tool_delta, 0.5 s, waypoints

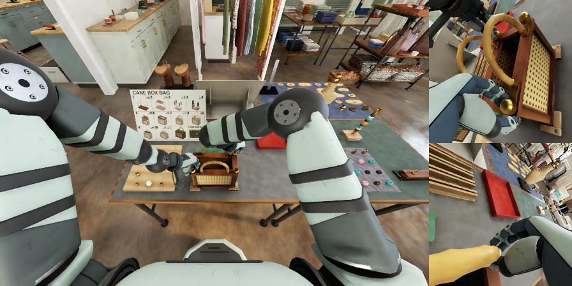R 90 533 383, 1 100 -1, 78 0 62, 15, tips 18 27 104, 20 52 105, 4 55 105, -9 36 47. L -95 536 291, -1 100 -1, -65 -1 -76, 25, tips 13 -20 105, 20 -58 105, 5 -59 106, -9 -34 55. Base. Head 0 50. Camera 679, 0 77 63, 100 0 0

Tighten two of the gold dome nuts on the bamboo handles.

R497502502500500455506t499497500i500504500m500502499r500499501 L503498501500500446500t499500501i501500500m500500500r500500500 B500500500 E501500
